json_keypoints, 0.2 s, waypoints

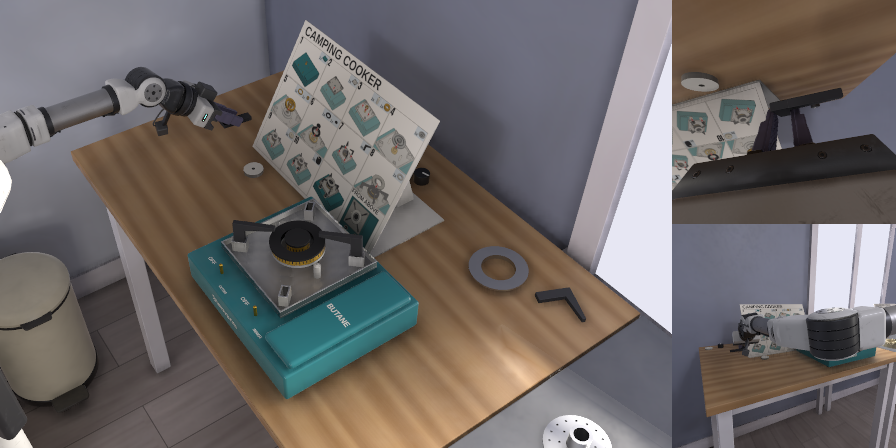R 974 -23 73, 62 -47 -62, 60 80 0, 19. Base. Camera -215 -754 1089, 66 27 -70, 38 -93 -1
{"arm": {"points": [899.3, 33.9, 147.7, 962.5, -38.2, 72.9, 986.0, -7.0, 72.9]}, "base": [0.0, 0.0, 0.000]}

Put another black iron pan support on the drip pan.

{"arm": {"points": [896.9, 28.1, 205.9, 961.2, -35.7, 126.5, 973.8, -19.8, 126.6]}, "base": [0.2, -0.1, 0.000]}
